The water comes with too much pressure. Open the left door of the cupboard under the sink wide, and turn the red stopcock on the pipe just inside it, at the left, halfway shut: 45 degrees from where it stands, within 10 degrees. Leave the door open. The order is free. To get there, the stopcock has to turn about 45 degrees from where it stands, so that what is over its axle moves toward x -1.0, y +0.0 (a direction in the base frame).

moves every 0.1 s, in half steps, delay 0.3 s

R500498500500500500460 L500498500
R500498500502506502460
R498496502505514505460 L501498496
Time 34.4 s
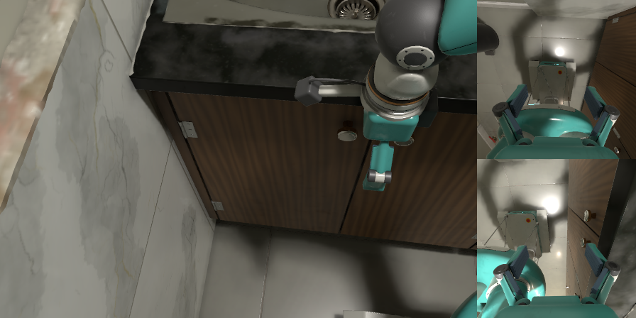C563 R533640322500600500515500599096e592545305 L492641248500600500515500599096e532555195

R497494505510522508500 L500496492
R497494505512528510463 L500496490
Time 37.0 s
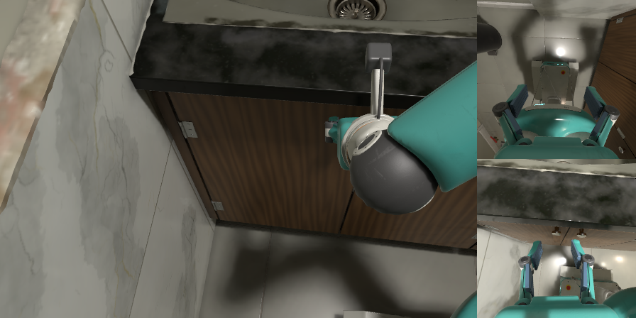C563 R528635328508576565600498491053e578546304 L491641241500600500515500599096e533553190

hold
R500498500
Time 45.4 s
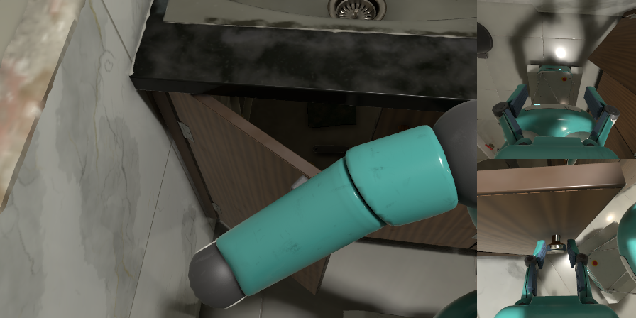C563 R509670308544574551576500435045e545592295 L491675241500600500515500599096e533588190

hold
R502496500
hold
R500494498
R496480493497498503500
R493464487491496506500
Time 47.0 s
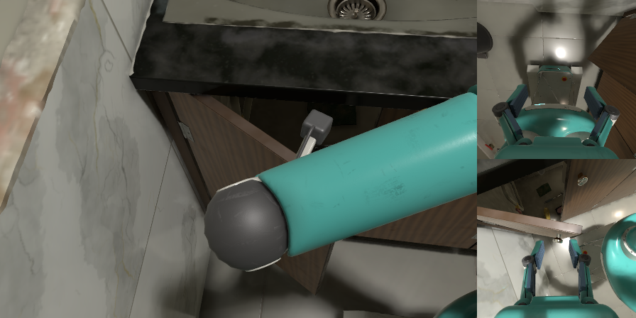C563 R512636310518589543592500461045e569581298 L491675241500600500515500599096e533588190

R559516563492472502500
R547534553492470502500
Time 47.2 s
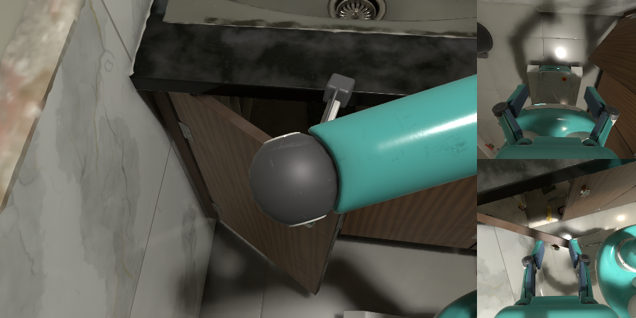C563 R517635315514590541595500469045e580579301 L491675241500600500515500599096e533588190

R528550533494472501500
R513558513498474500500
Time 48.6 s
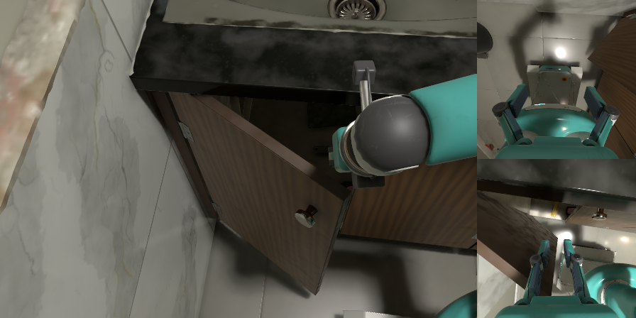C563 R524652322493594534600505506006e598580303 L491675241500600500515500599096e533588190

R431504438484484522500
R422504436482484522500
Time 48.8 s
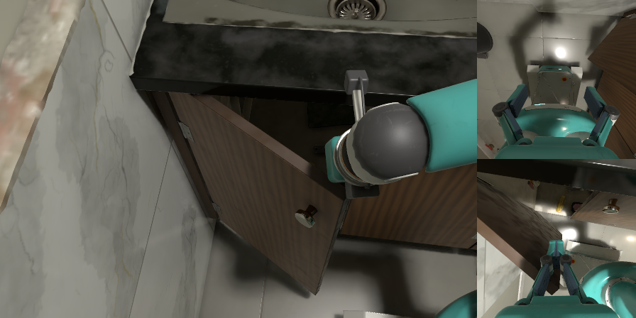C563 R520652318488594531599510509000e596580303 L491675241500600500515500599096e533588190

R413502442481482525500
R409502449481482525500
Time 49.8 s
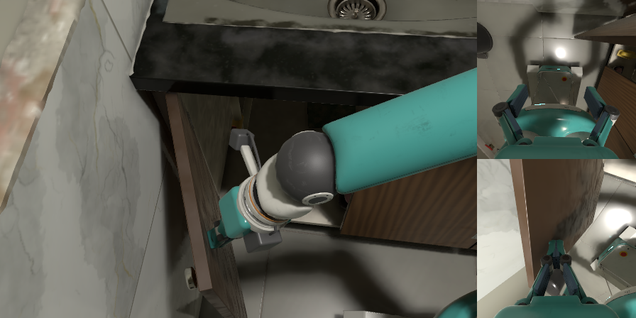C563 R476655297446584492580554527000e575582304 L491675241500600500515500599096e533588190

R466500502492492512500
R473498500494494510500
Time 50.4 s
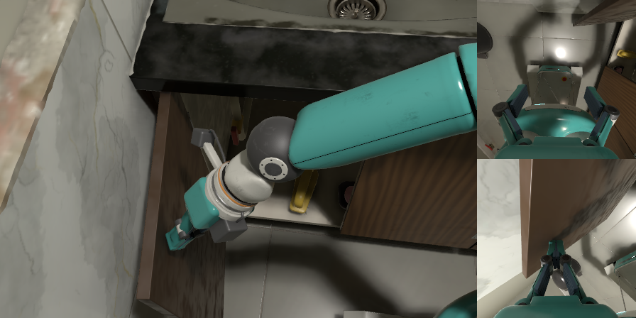C563 R463656297436573479568568529000e567585307 L491675241500600500515500599096e533588190

hold
hold
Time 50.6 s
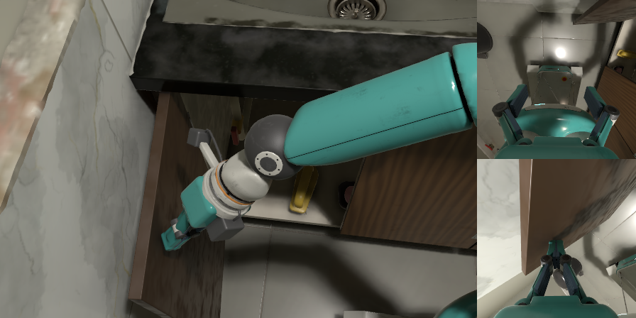C563 R462656297435572478567569528000e566585307 L491675241500600500515500599096e533588190

R516522500502502502538
R531548501507506503500
R533566511509510502500
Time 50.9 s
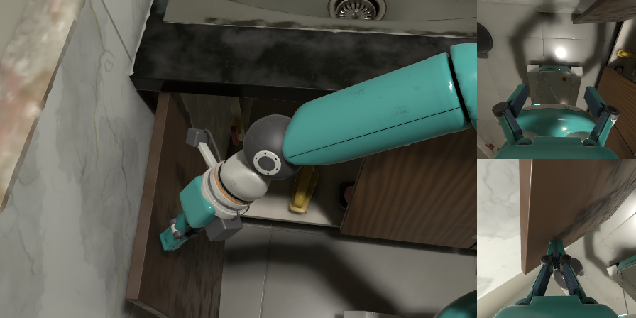C563 R462656297435572478567569528000e566585307 L491675241500600500515500599096e533588190

R531576522511512502500
R526586533513516501500
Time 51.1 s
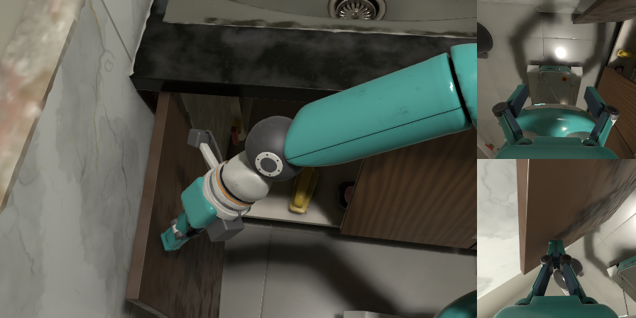C563 R464660297434572480567569529000e567585307 L491675241500600500515500599096e533588190

R524588542514518499500
R521590549516518496500
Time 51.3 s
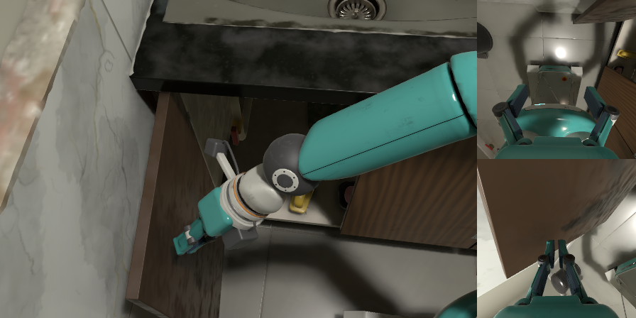C563 R468667299433572485567568528019e567585308 L491675241500600500515500599096e533588190

R518590553517516494500
R515588556521516493500
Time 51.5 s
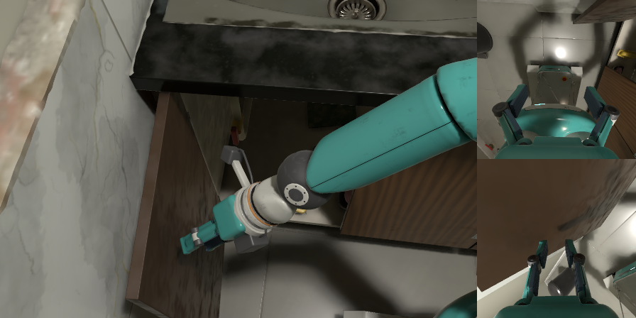C563 R470677303432573493569567527038e563587310 L491675241500600500515500599096e533588190

R513584559523516495500
R511582559525516494500
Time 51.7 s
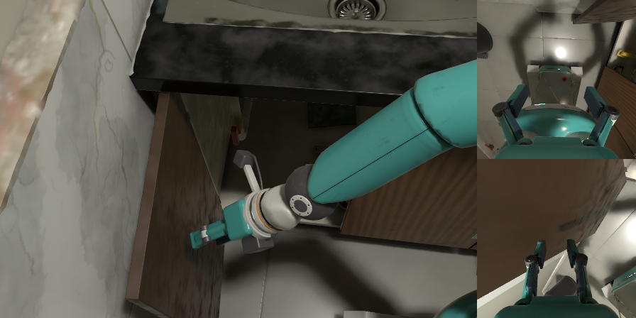C563 R473687308433574502572565527038e558591312 L491675241500600500515500599096e533588190

R508580562527516492500
R506576564531514491500
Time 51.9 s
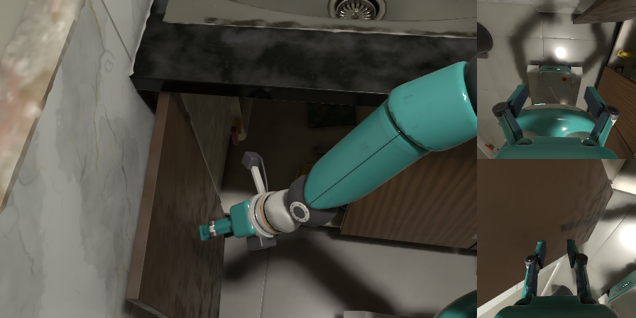C563 R474697314435575512575561528038e552596315 L491675241500600500515500599096e533588190

R506574564533514491500
R506568562533514491500
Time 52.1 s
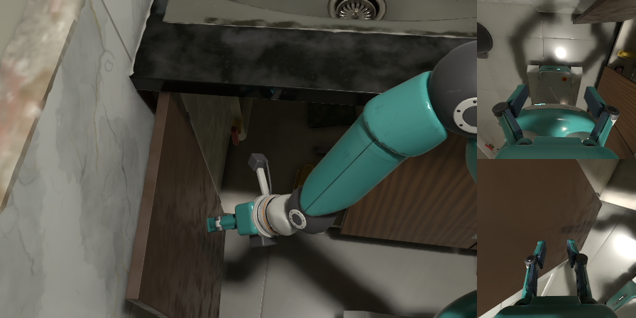C563 R475706321438575523578556529038e545602317 L491675241500600500515500599096e533588190

R503562561533514491500
R503556561533512491500
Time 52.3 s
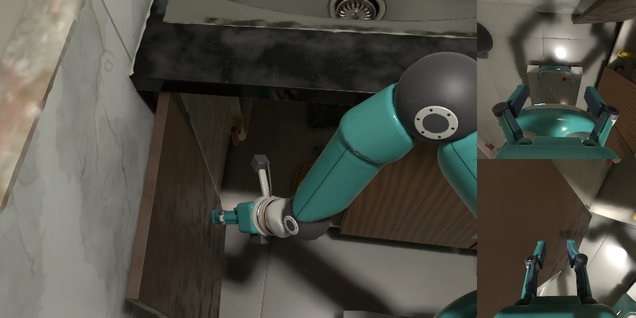C563 R476717330443573537582548531038e539610319 L491675241500600500515500599096e533588190

R501552559533512491500
R501548557533514491500
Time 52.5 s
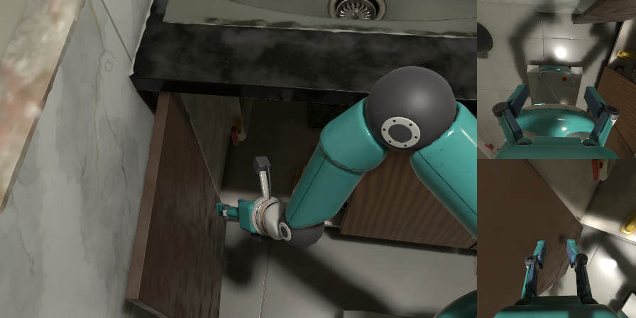C563 R477725337448570549585540532038e534618320 L491675241500600500515500599096e533588190

R500544555533516491500
R498538556531516491500
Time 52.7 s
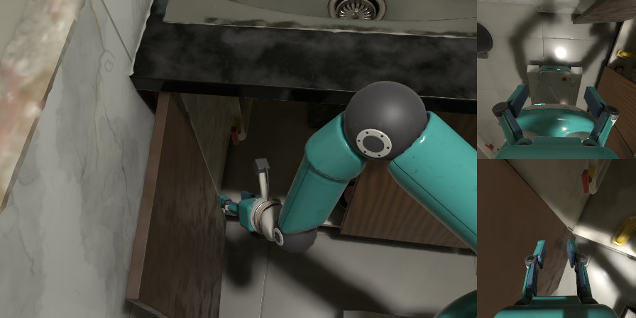C563 R477729342452567557588535533038e529626321 L491675241500600500515500599096e533588190

R498532556531516493500
R500526553532516495500
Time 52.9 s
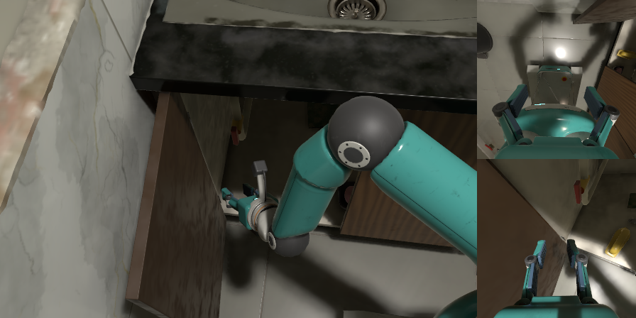C563 R478735348458561567591527532038e526635322 L491675241500600500515500599096e533588190

R499522551530518495500
R496514546526518496500
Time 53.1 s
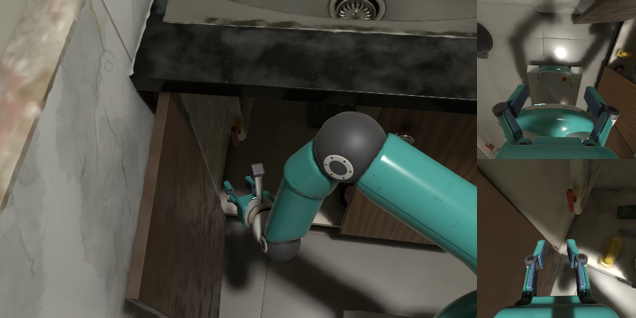C563 R478740355464554576593520529038e523644321 L491675241500600500515500599096e533588190

R497506540522516499500
R499502531519512502500
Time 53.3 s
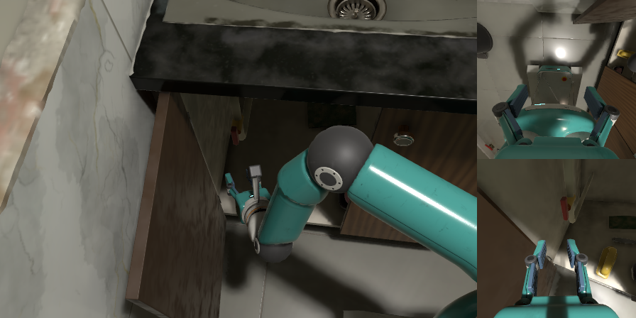C563 R478743362473543586596513524038e521652321 L491675241500600500515500599096e533588190

R501500524515510501500
R499496513508506500500
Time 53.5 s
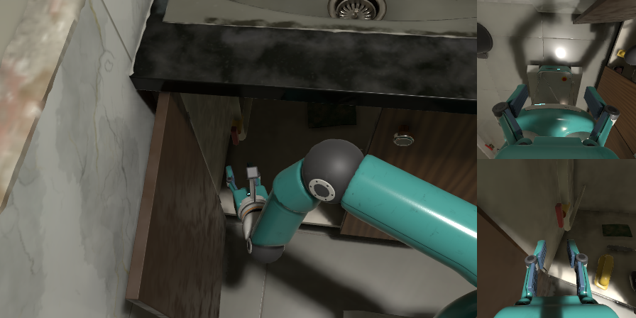C563 R478744365477538590597511520038e520658320 L491675241500600500515500599096e533588190

R498496502
hold
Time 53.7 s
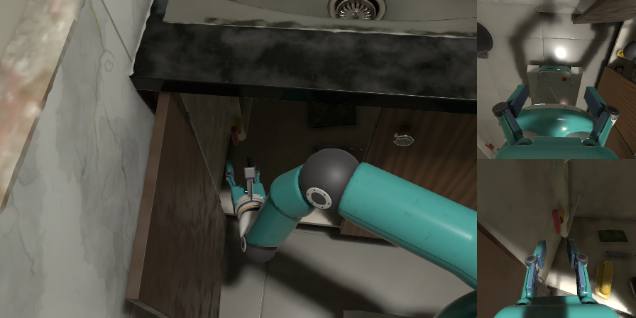C563 R478745369481532593598510516038e520663319 L491675241500600500515500599096e533588190

hold
R495494526496498501500
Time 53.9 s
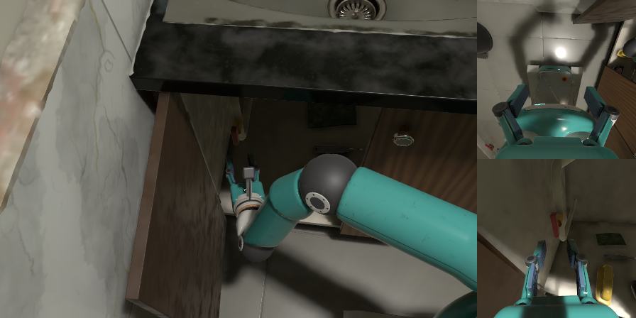C563 R478745370483529594598509515038e520664319 L491675241500600500515500599096e533588190

R491490551493498504500
R490492558493498504500
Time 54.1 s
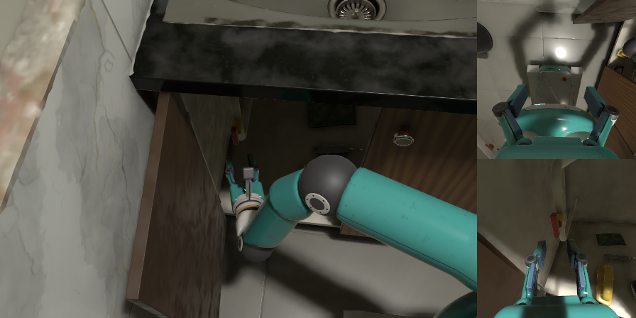C563 R478745370483530594598509515038e520664319 L491675241500600500515500599096e533588190

R491500551494498501500
R493504541
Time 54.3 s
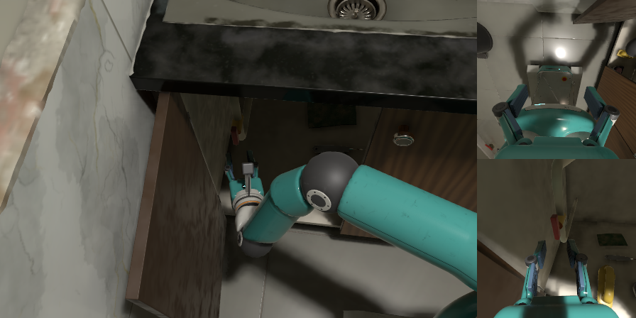C563 R477744375482531593598511515038e522662322 L491675241500600500515500599096e533588190

R494506528
R497504515500498500500
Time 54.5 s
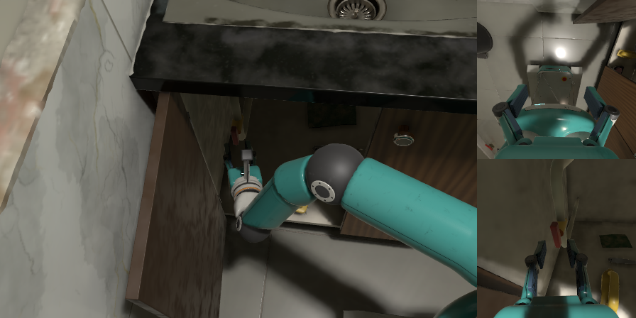C563 R476744381482533592598512515038e523663324 L491675241500600500515500599096e533588190

hold
hold
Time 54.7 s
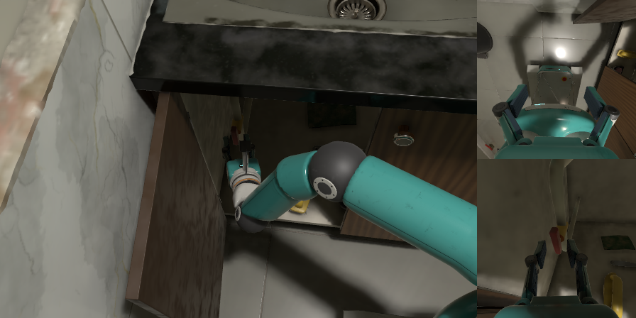C563 R475745385481534592598512515038e524665325 L491675241500600500515500599096e533588190

hold
R500496500500500500462
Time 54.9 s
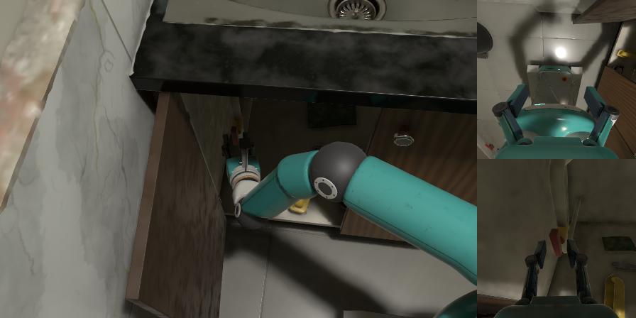C563 R475746385481534592598512516038e525665325 L491675241500600500515500599096e533588190

hold
hold
hold
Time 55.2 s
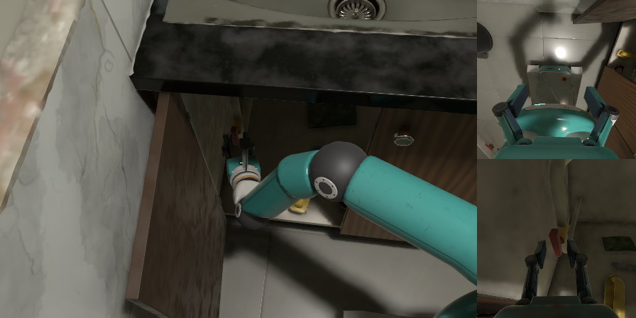C563 R475746385481534592598512516038e525665325 L491675241500600500515500599096e533588190

hold
hold
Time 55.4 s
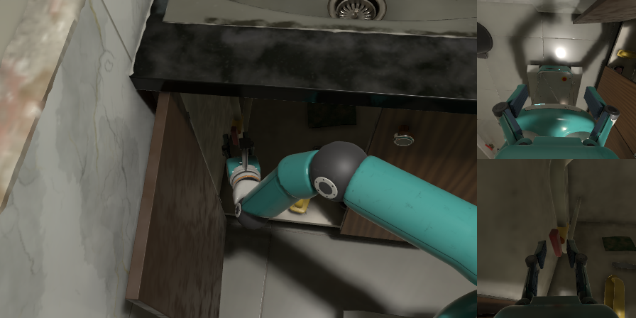C563 R475746385481534592598512516029e525665325 L491675241500600500515500599096e533588190

hold
hold
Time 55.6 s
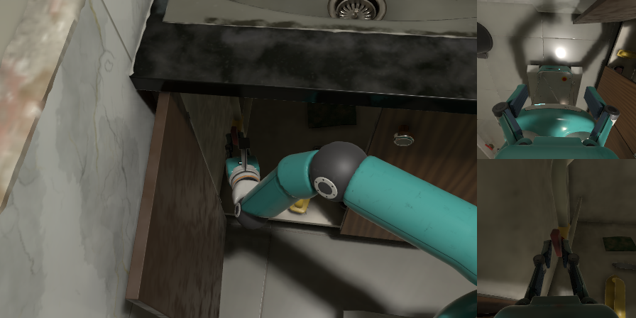C563 R474745385480534592598512517016e524665325 L491676241500600500515500599096e533588190

R506498499500502510500
R506498499502502520500
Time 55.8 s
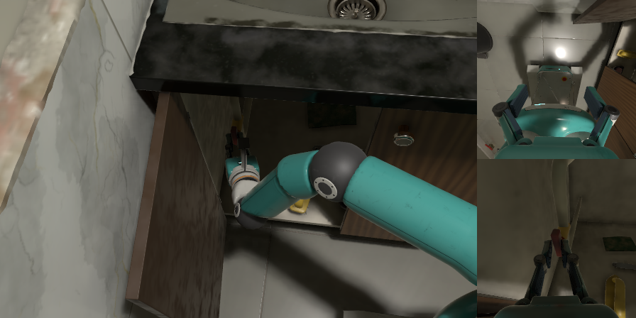C563 R474745385480534592598512517016e524665325 L491676241500600500515500599096e533588190

R506500499505500530500
R506500499504500536500
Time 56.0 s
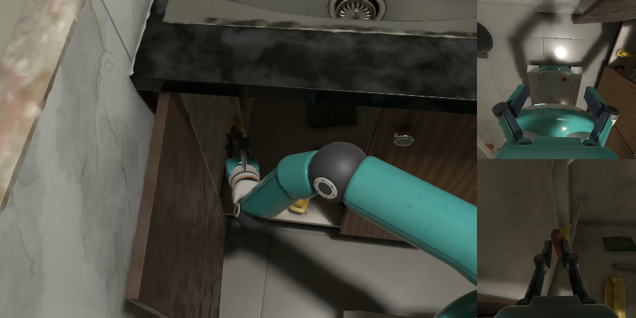C563 R474746385480533592598513516016e524665325 L491676241500600500515500599096e533588190

R506500499505502540500
R506500499506502544500
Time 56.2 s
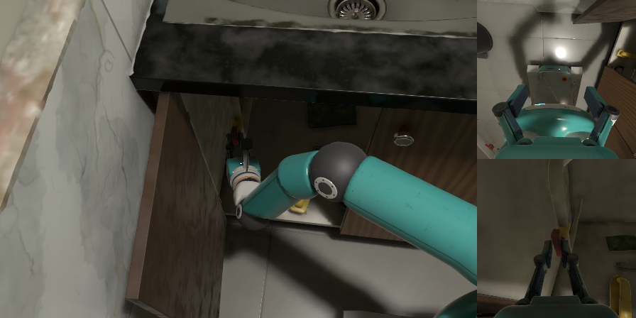C563 R475746385477530593596521517016e525666326 L491676241500600500515500599096e533588190

R506502499506500544500
R506502499506500544500
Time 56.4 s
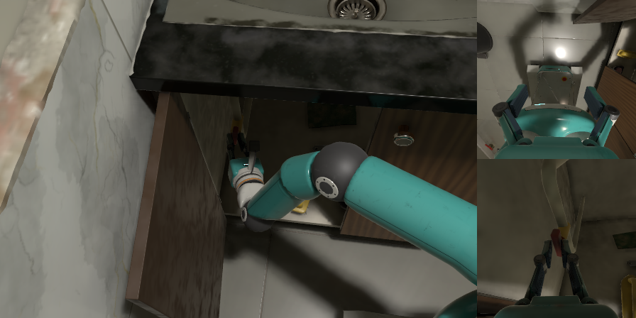C563 R475746385474526593593533517016e526668326 L491676241500600500515500599096e533588190

R504502499506500544500
R504502499506502544500
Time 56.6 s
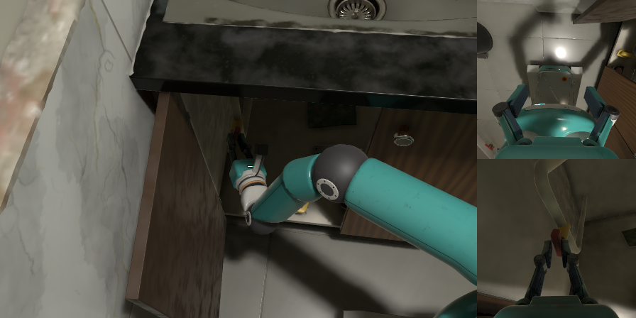C563 R475746385471520594587545518016e526671327 L491675241500600500515500599096e533588190

R504502499505502540500
R502500500506500536500
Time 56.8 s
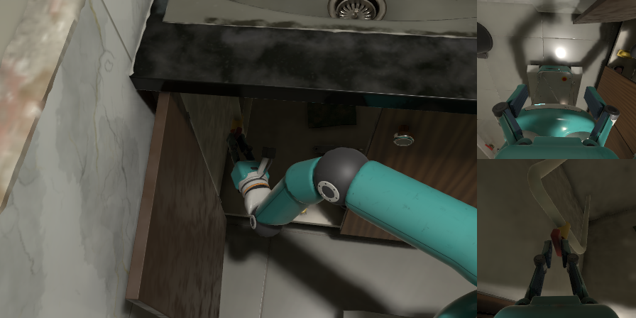C563 R475746385468513594580557519016e527674327 L491675241500600500515500599096e533588190

R502500500505500532500
R502500500504500526500
